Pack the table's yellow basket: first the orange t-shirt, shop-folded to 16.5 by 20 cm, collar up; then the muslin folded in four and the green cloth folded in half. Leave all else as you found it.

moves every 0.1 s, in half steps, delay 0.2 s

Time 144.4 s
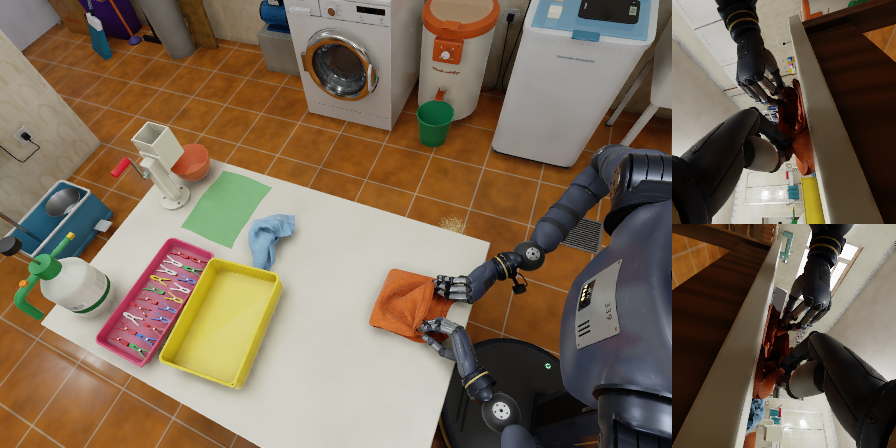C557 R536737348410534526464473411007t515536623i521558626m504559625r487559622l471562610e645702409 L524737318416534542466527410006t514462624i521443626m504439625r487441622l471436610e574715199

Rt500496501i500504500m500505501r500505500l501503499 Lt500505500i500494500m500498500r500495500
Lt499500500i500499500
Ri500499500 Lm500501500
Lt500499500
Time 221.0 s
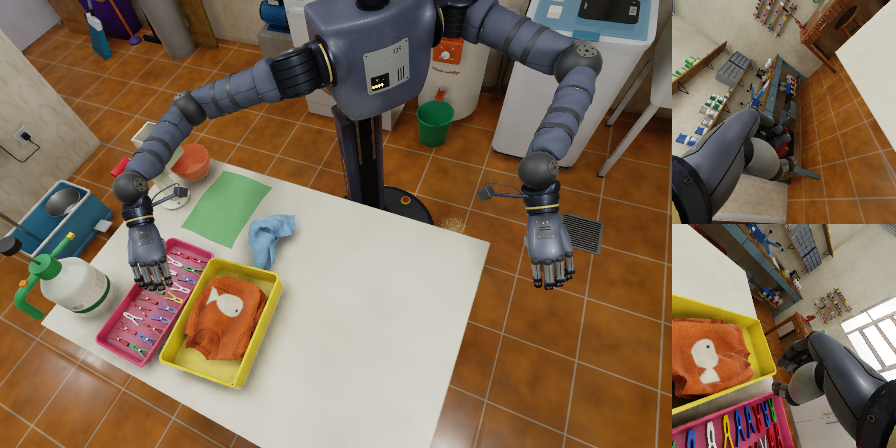C557 R372700346490592463546472416024t514527624i521566625m504566625r488566622l472568609e376672460 L582700336521593469516528595023t515472625i521434625m504434625r488434622l472432609e617656444

Rm500499500r500499500l500499500
R504500495502496501500t501503500r500498500l500498500
R508500488501492502500t501511498i500495499m500497499
R512500481503486505500t501503500i500499500m500499500
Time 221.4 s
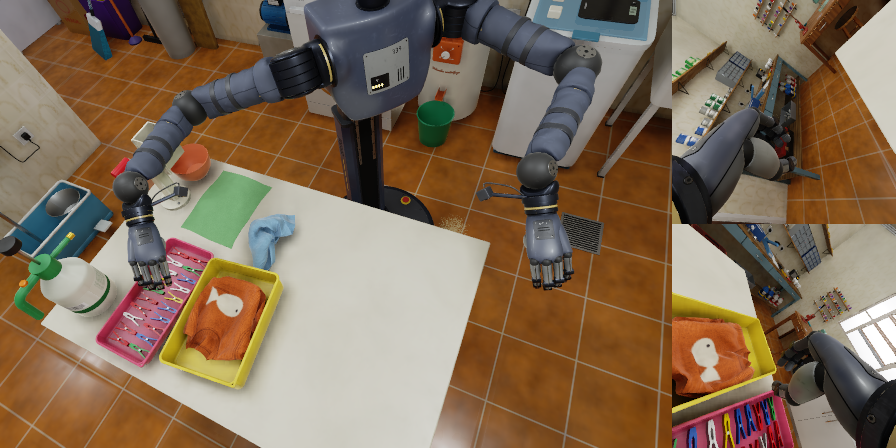C557 R372700346490593464546472416023t515528624i521566625m504566625r488566622l472567609e376672459 L582700336521593469517528595023t515472625i521434625m504434625r488434622l472432609e617656443

R516502474505482506500t501510497i500495499m500497499
R521504467505478506500t500499500i500501500m500500501
R524508463506476508500t500506498i500497499m500498499
R526512462506474508500t499493502i500502501m500500501
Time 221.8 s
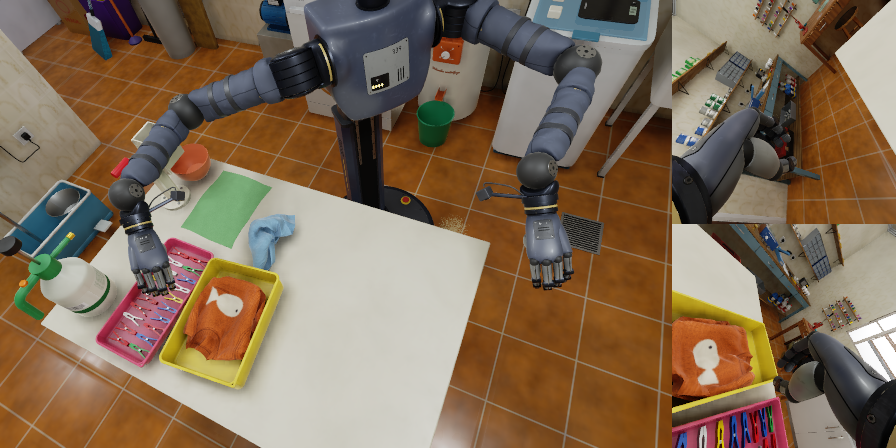C557 R375700340491593465558476422011t516537622i521562624m504563625r488564622l472566609e375670452 L582700336521593469517528595023t515472625i521434625m504434625r488434622l472432609e617656443

R528514463506474506500
R528516463506474506500
R528518463506474508500
R528520463506474508500
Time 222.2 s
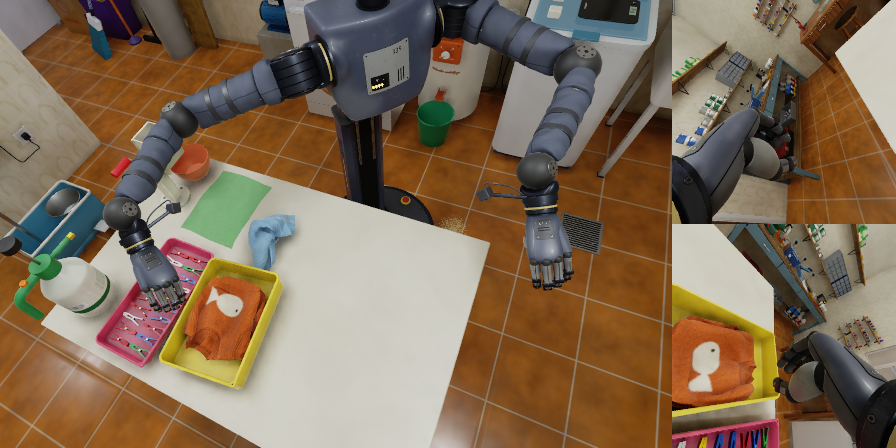C557 R381704332493594468573483434018t515531624i521564625m504563626r488564622l472566609e375665439 L582700336521593469517528595023t515472625i521434625m504434625r488434622l472432609e617656443

R528522463506474508500
R531526461506472508500
R531528461506474508500
R530530463504476507500
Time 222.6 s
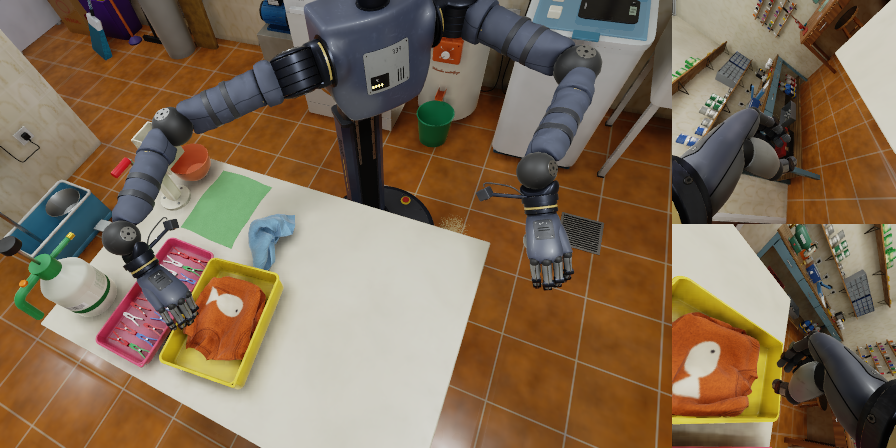C557 R387709324493595471586491450018t515530624i521564625m504563626r488564622l472566609e378657425 L582700336521593469517528595023t515472625i521434625m504434625r488434622l472432609e617656443

R529536465505478506500e538452422
R529542467505480506500e546474424 Le499502502
R528546471505480506500e546498432
R524546476503482503500e543512442
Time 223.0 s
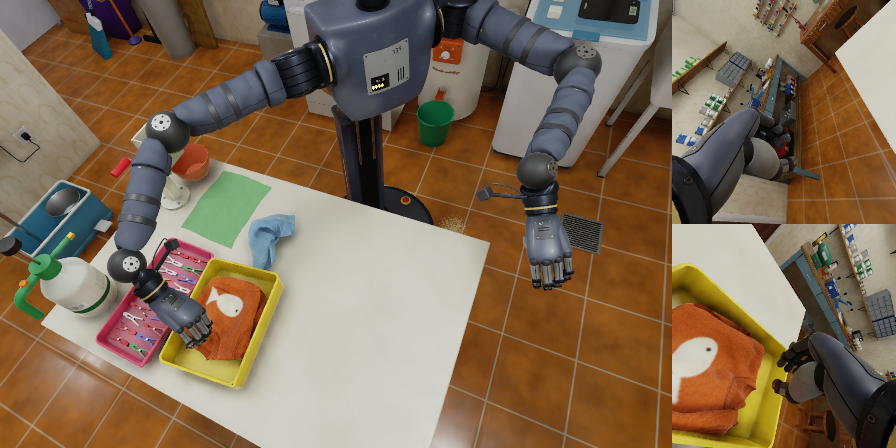C557 R393716316493596473593497464018t515530624i521564625m504563626r488564622l472566609e387647408 L582700336521593469517528595023t515472625i521434625m504434625r488434622l472432609e617657443

R520538481503486503500e539520455 Le498500499
R515528486503492503500e529522467
R509522492501494502500
R505510497
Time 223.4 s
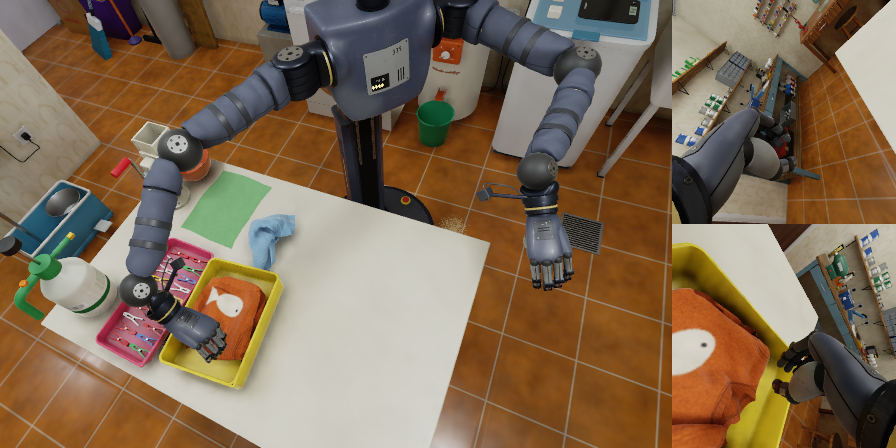C557 R398725312493597475597500474018t515530624i521564625m504563626r488564622l472566609e395651398 L582700336521593469517528595023t515472625i521434625m504434625r488434622l472432609e617657443

hold
hold
hold
R498504499500502500500
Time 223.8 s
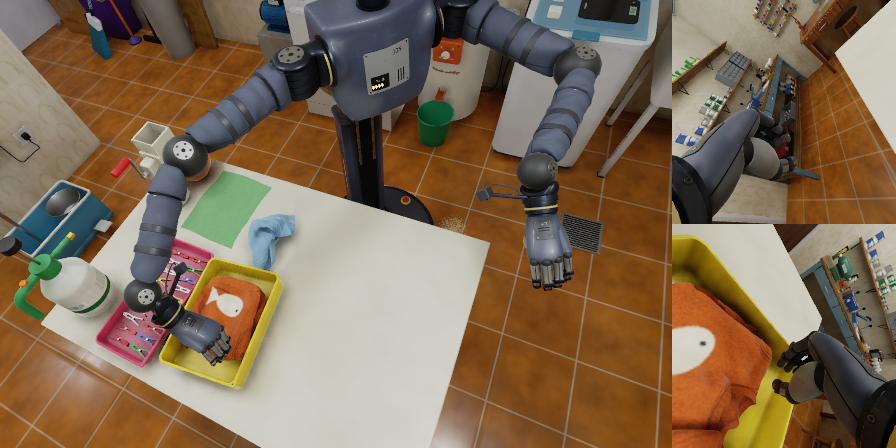C557 R398726311493597475597501476018t515530624i521564625m504563626r488564622l472566609e396652396 L582700336521593469517528595023t515472625i521434625m504434625r488434622l472432609e617657443

R498510499
R496514501500504500500
R493518502500506500500
R493522502501506498500
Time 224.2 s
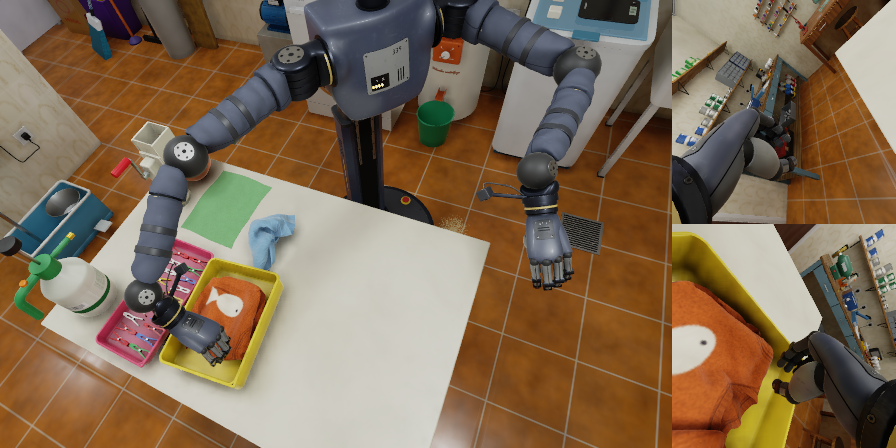C557 R398728311492597475597501474018t515530624i521564625m504563626r488564622l472566609e396653396 L582700336521593469517528595023t515472625i521434625m504434625r488434622l472432609e617657443

R496526501501506498500e503520503
R498528501
R496528501
R500526500
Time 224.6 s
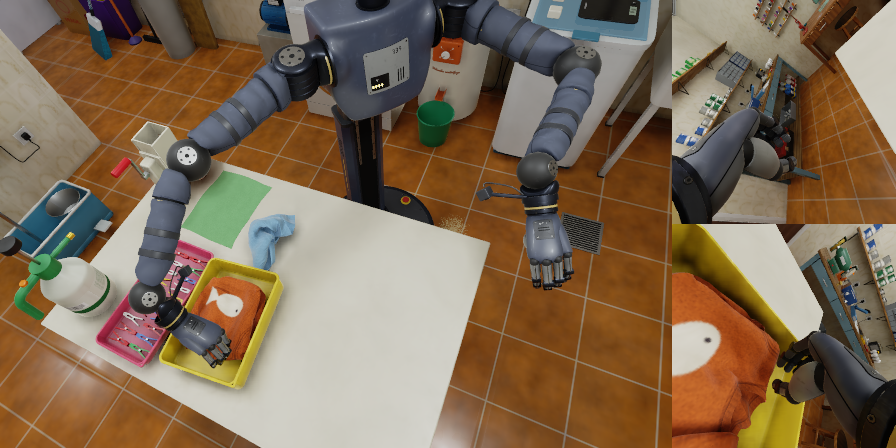C557 R396733312492597476595500470018t515530624i521564625m504563626r488564622l472566609e397656396 L582700336521593469517528595023t515472625i521434625m504434625r488434622l472432609e617657443

R500526500
R499524502
R499522502
R500516500
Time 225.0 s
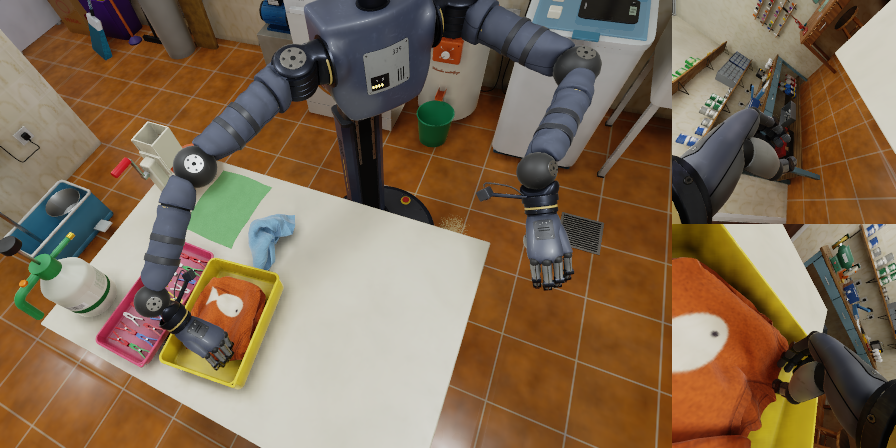C557 R396739312492597476596500471018t515530624i521564625m504563626r488564622l472566609e399660394 L582700336521593469517528595023t515472625i521434625m504434625r488434622l472432609e617657443

R500512500
hold
hold
hold
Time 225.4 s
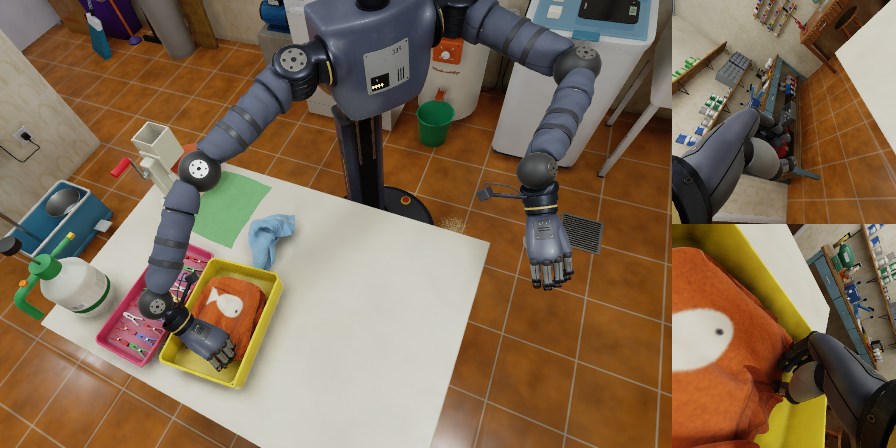C557 R396742312492597476596500471018t515530624i521564625m504563626r488564622l472566609e400663394 L582700336521593469517528595023t515472625i521434625m504434625r488434622l472432609e617657443

hold
R500500500
R500504500
hold
R500504500
hold
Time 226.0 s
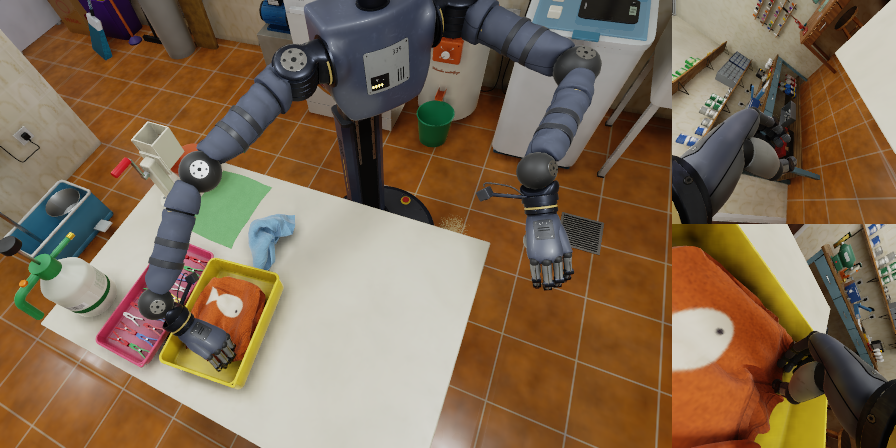C557 R396742311492597476596500471018t515530624i521564625m504563626r488564622l472566609e401663393 L582700336521593469517528595023t515472625i521434625m504434625r488434622l472432609e617657443

hold
hold
R499502502
R499504502
hold
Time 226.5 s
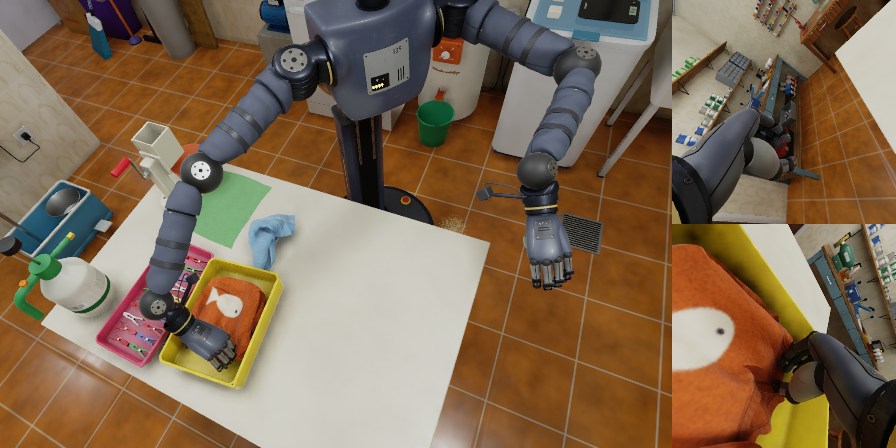C557 R396742312492597476596500471018t515530624i521564625m504563626r488564622l472566609e401663393 L582700336521593469517528595023t515472625i521434625m504434625r488434622l472432609e617657443

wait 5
Ri501500500
hold
hold
Ri500501501
hold
hold
hold
R501504498500500500500t500504500i500495500m500495500r500496500l500496500
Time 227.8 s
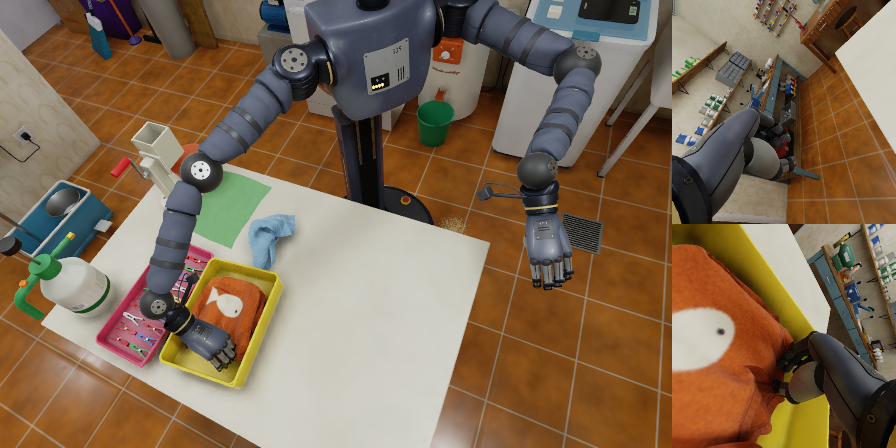C557 R396742312493597476596500470018t515530624i521563626m504563626r488564622l472566609e401664394 L582700336521593469517528595023t515472625i521434625m504434625r488434622l472432609e617657443

R498506499497500491500t500505500i500494500m500494500r500495500l500495500
R498508501494500484500i500494500m500494500r500495500l500495500
Rt500504500i500493499m500494499r500495500l500495500
R500506500499500496500t501504500i500493499m500494499r500495500l500495500
Ri500494500m500494500r500495500l501495500
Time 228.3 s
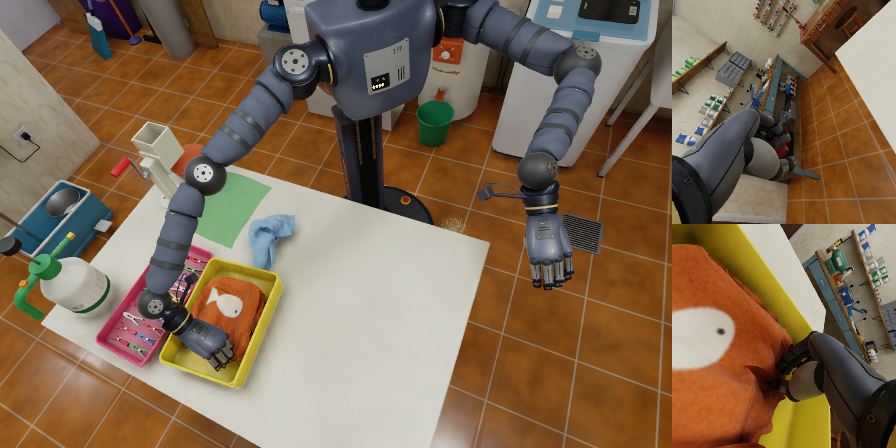C557 R396743312500596473595492470008t514534624i521558626m504557626r488559622l472561609e402668394 L582700336521593469517528595023t515472625i521434625m504434625r488434622l472432609e617657443

R500504500t501504500i500495500m500495500r500495500l501494500
R502504501t501505500i500494499m500495500r500495500l500494500
Rt501506500m500495500r500494500l500495500
Rt501503499i500496499m500498499r500494500l500495500
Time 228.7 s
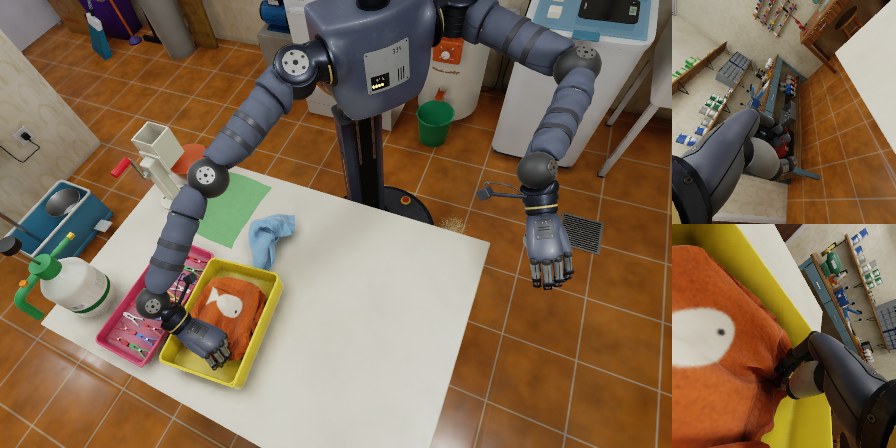C557 R396742312500596473595491470000t514536625i521552626m504551626r488553622l472555609e403669393 L582700336521593469517528595023t515472625i521434625m504434625r488434622l472432609e617657443

Rt502517494i499489496m500494497
R500504500t504530487i497482492m501490494
Rt506539481i496478489m501487493
Rm502489494
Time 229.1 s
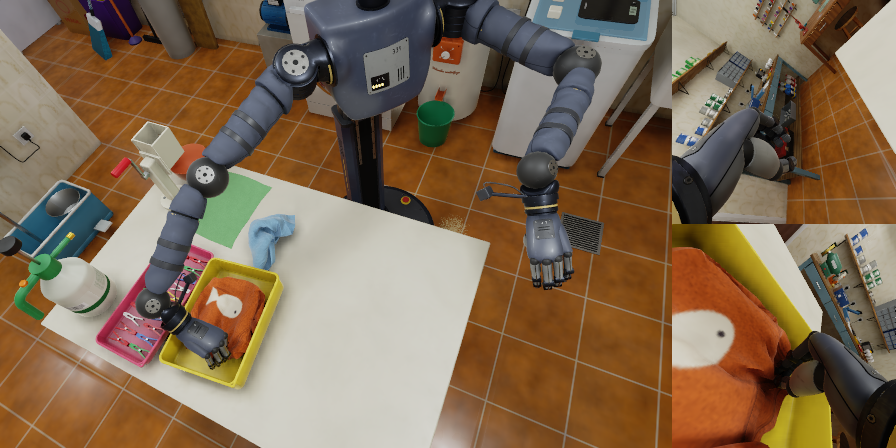C557 R396742312500596473595491470000t514537625i522550626m503551626r487547622l472549609e402669394 L582700336521593469517528595023t515472625i521434625m504434625r488434622l472432609e617657443

R500504500t505527485
hold
Ri496484491
hold
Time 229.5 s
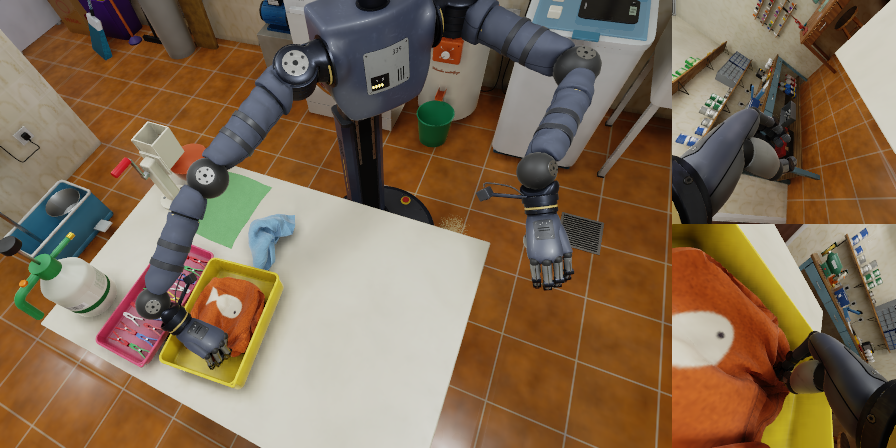C557 R396743312500596473595491470000t515548622i522545624m508549626r488547622l472549609e403669393 L582700336521593469517528595023t515472625i521434625m504434625r488434622l472432609e617657443

hold
hold
R502498501
R500492500t505526485
R498484501
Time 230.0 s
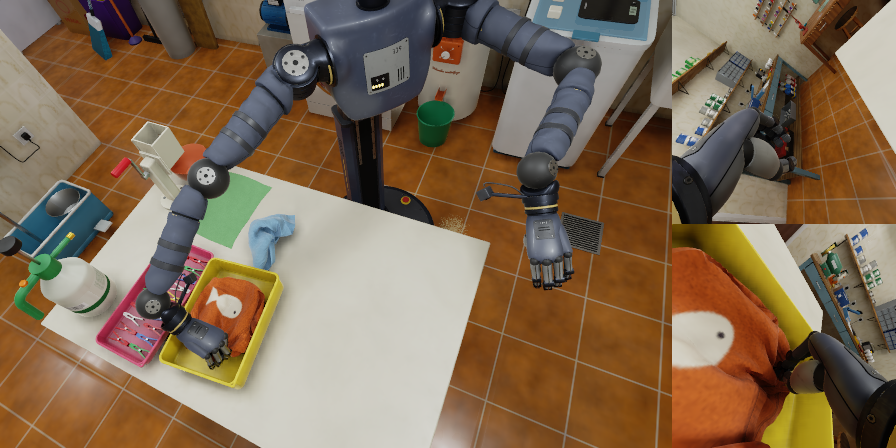C557 R396743312500596473595491470000t514548622i522545624m508549626r488546622l472549609e402669394 L582700336521593469517528595023t515472625i521434625m504434625r488434622l472432609e617657443

R497478503
R498472506e474484517
R496470505e475486522
R494468506499500502500e474482523
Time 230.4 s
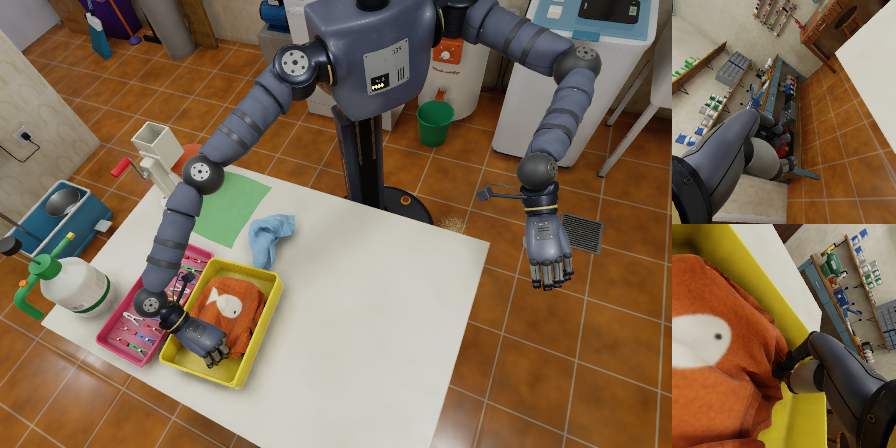C557 R396739312500596473595492470000t514548622i522545624m508550626r488546622l472549609e398665396 L582700336521593469517528595023t515472625i521434625m504434625r488434622l472432609e617657443

R494468506499502504500e472480525
R494468506498502506500
R495470509500502506500i497487493m497491494r500504500l500504500
R493470510
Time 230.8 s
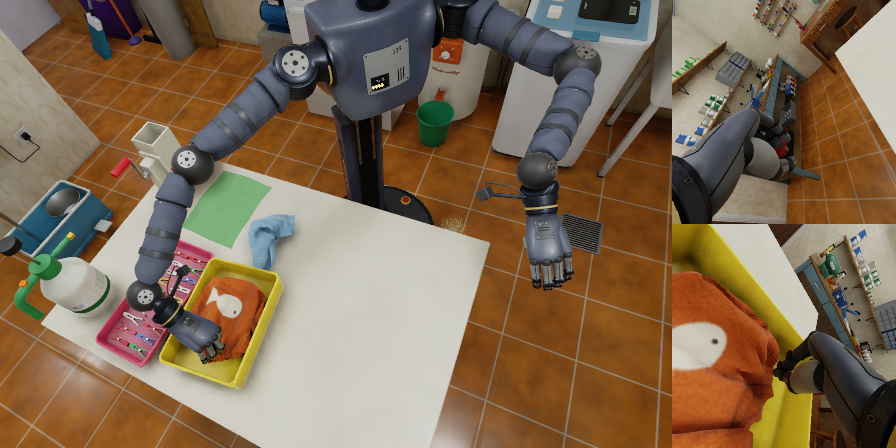C557 R394733313498596473595493469000t514548622i522545624m508550626r488546622l472549609e393661401 L582700336521593469517528595023t515472625i521434625m504434625r488434622l472432609e617657443

R491472510499502504500t504518491i498492496m498494496
R491472510499502504500t503509495i500496498m500497498
R490472514499502504500t502501499i501500501m501499500
R490476514t501494501i500503502m500500501
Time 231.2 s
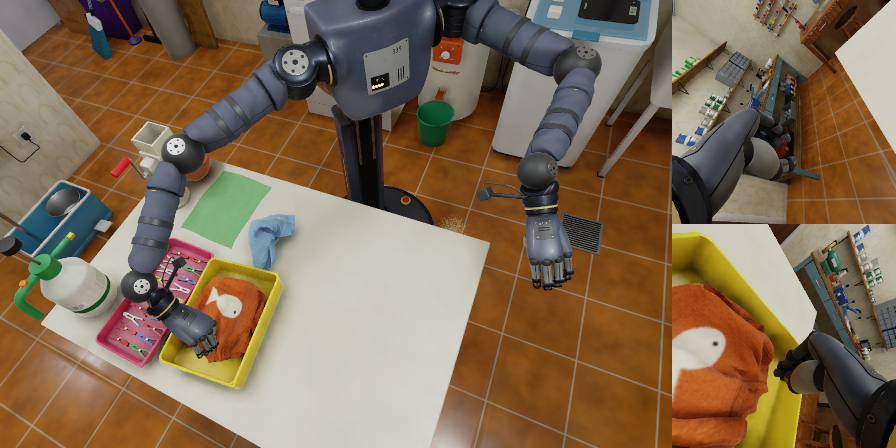C557 R393726315494596472595497468000t513549621i522546624m503550625r488550622l472552609e388657406 L582700336521593469517528595023t515472625i521434625m504434625r488434622l472432609e617657443

R492480512499500502500t500495501
R495484509501500502500t500495501i500502501
R494490505t500496500m500501500
R499496502i501503501
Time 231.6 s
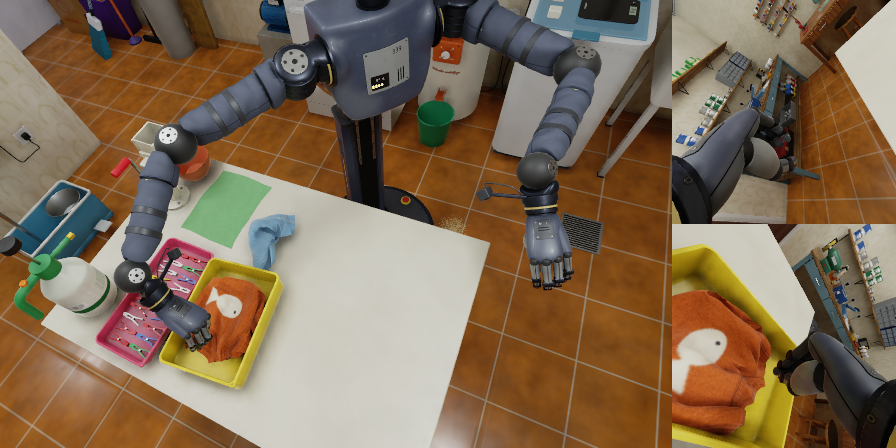C557 R391722318492596472595499468000t512547621i522548625m503550626r488550622l472552609e385654410 L582700336521593469517528595023t515472625i521434625m504434625r488434622l472432609e617657443

R499498502i502503501
Rt500496501
Rt499496501m499502501
R500500500500502500500i501503501r500501500l500501500
R501500498500506500500t499493501i502507502m499505501r500504500l500504500
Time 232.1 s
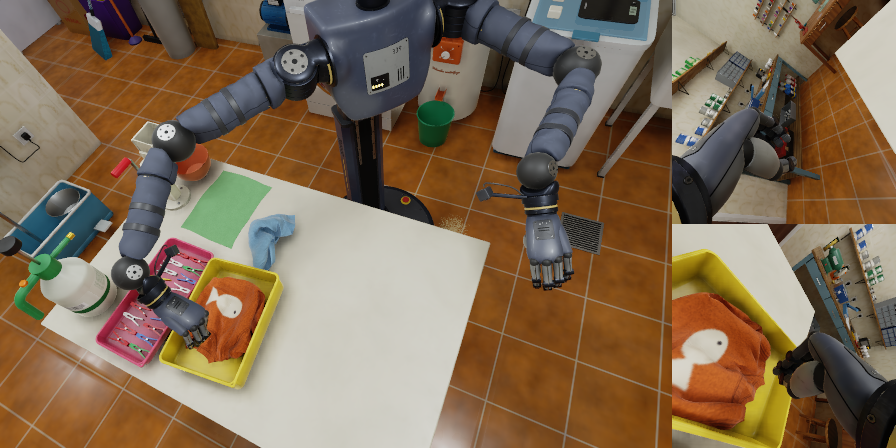C557 R390721318491596473595499467000t513545621i524548625m503551626r488550622l472552609e385653410 L582700336521593469517528595023t515472625i521434625m504434625r488434622l472432609e617657443

R501500498501510498500t499488502i501512503m499509501r500510500l500509500
R501500498501516496500t500486502i500515502m500513501l501509500
R501502496503520497500t501489502i499513501m500511500r500511500l500507500
R502502494504526495500t502494501i499505499m501506499l500507500
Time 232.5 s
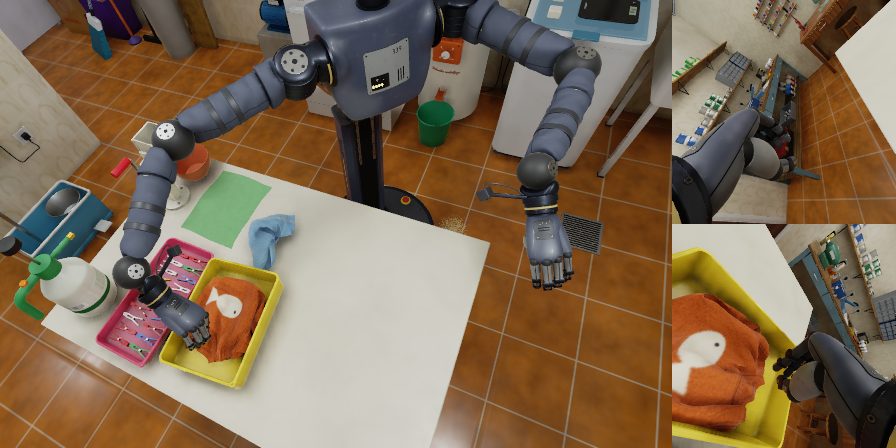C557 R390721318491596474592498460011t511534623i525559628m502560627r487558622l472560609e385653411 L582700336521593469517528595023t515472625i521434625m504434625r488434622l472432609e617657443

R502502492504530495500i499504498m501502499
R502504492504532495500i498503498m501500499
R502504492504532493500t501500500i498503498
R502506494504532493500i499501499
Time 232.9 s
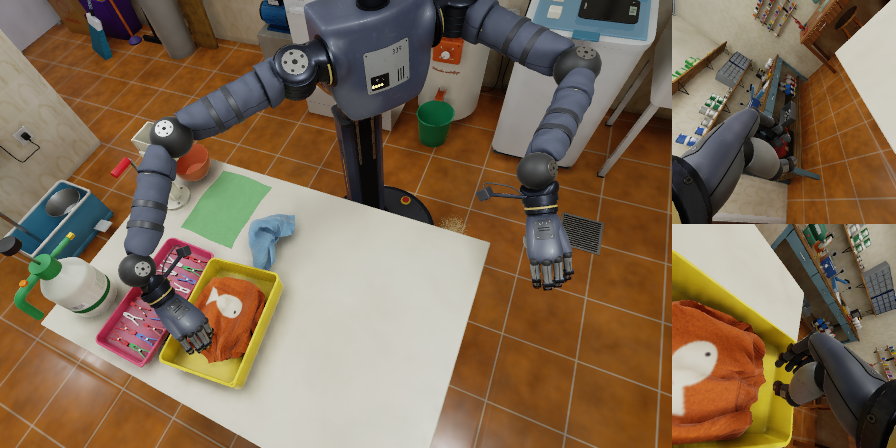C557 R390722317489597479581496442022t513528623i523564627m503566626r487565622l472567609e384652413 L582700336521593469517528595023t515472625i521434625m504434625r488434622l472432609e617657443

R502506494504530495500t501501501m501500500
R502506492504530495500t501501501i499499500m501499500
R504508493504532495500
R504510493504532495500
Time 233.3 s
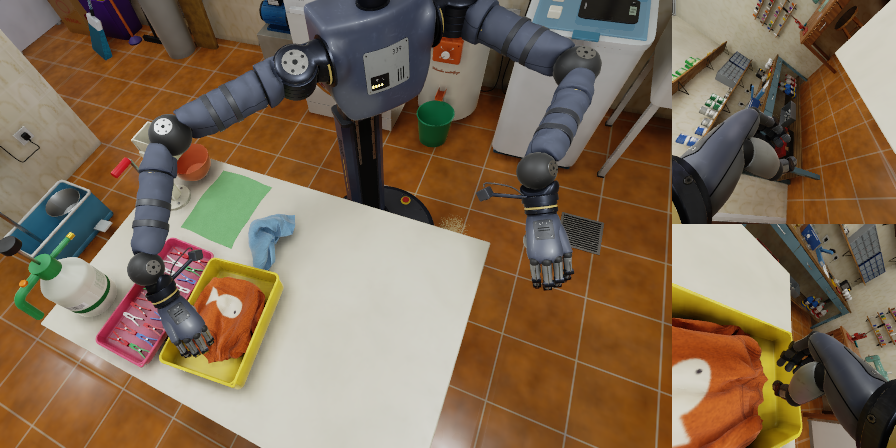C557 R391723315490598484565495424022t514528624i522565626m504565626r487565622l472567609e383652414 L582700336521593469517528595023t515472625i521434625m504434625r488434622l472432609e617657443

R502508492504530493500
R504508493504530493500
R504510493504532495500
R504510493504532495500
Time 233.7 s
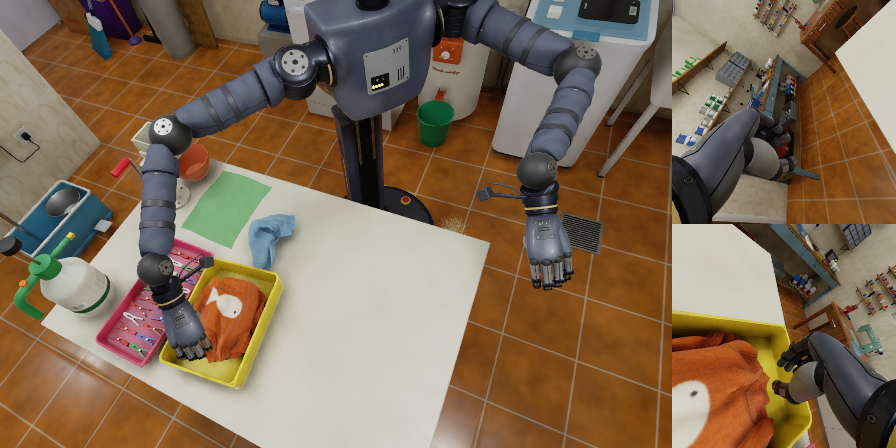C557 R391725314491599490546495411020t514529624i521564626m504564625r487565622l472567609e383652413 L582700336521593469517528595023t515472625i521434625m504434625r488434622l472432609e617657443

R504512493504532493500
R502514492504532493500
R504516493504532495500
R504518493504532495500
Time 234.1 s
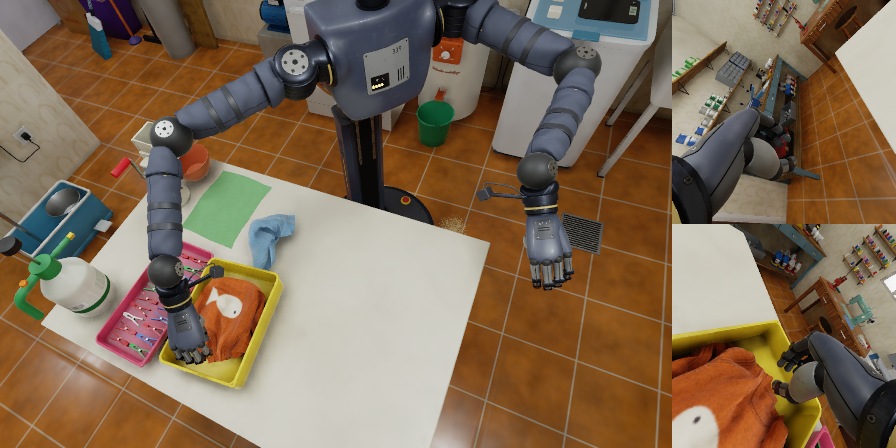C557 R392728312494600495523496403020t514529624i521564626m504564625r487565622l472567609e384653412 L582700336521593469517528595023t515472625i521434625m504434625r488434622l472432609e617657443

R504518493504532493500
R502516492504528495500
R504514495504524495500
R503512497501518496500
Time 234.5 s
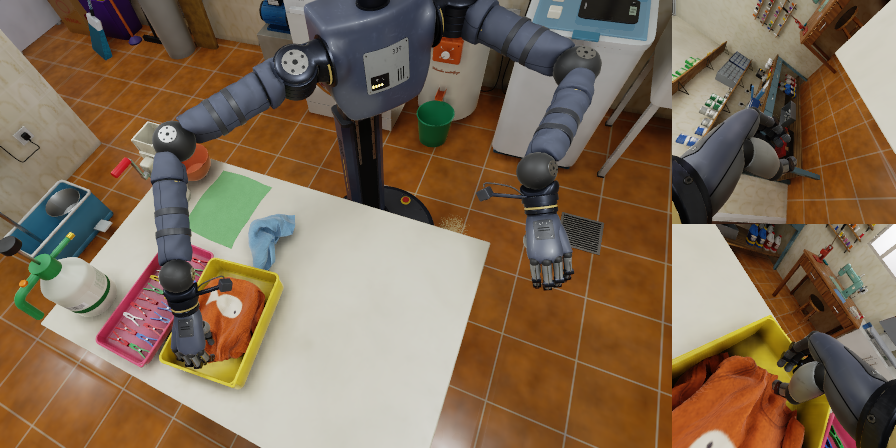C557 R393732311497600499501499400020t514529624i521564626m504564625r487565622l472567609e386654410 L582700336521593469517528595023t515472625i521434625m504434625r488434622l472432609e617657443

R501508498501514498500
R502504499
hold
R500500500500500500500
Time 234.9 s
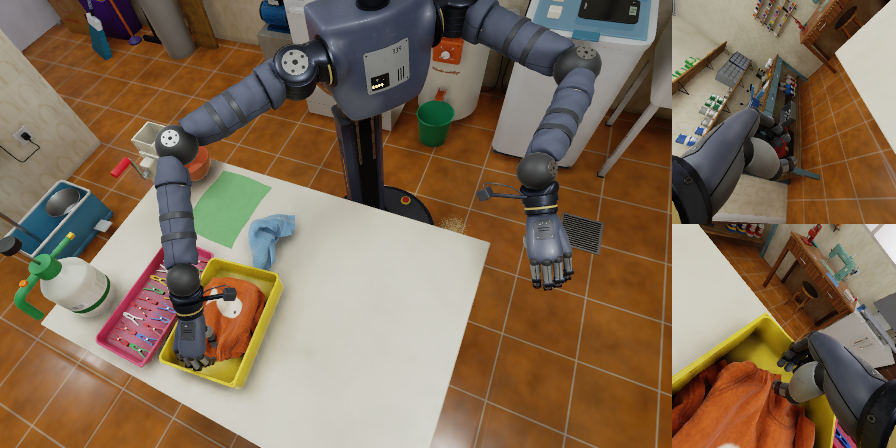C557 R394734310499600500491500400020t514529624i521564626m504564625r487565622l472567609e387655408 L582700336521593469517528595023t515472625i521434625m504434625r488434622l472432609e617657443

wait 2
R502502501
R502506499500498500500
R502510494
R502514494501496498500
